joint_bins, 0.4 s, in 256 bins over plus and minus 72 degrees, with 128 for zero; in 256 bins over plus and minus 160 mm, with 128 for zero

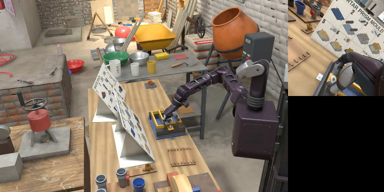R joints 108 75 -119 116 81 -47 24, 452 -257 108, -12 4 -99, 92 37 -9, 40, tips 14 7 101, 15 79 103, 4 40 85, -9 34 56, -18 33 50. Torso joints 598. Base. Camera 225 1069 1031, 24 -84 -48, -97 -25 -6

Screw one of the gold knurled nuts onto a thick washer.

128 128 128 128 128 128 128 255 127 122 127 131 131 127 129 150 132 128 128 128 128 128 128 128 128 128 128
